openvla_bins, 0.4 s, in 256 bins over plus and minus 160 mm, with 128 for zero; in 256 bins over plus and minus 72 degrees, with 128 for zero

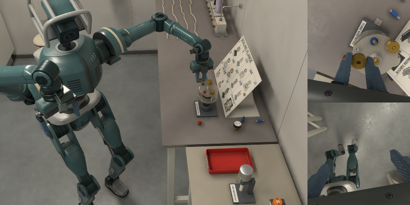R -306 66 1096, 3 72 69, -69 52 -51, 110. L 248 -121 1737, 4 72 69, 96 -21 17, 24. Base. Camera 1337, -3 -72 -69

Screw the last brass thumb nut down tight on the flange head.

128 128 128 128 128 128 255 128 142 140 127 128 128 0 128 128 128
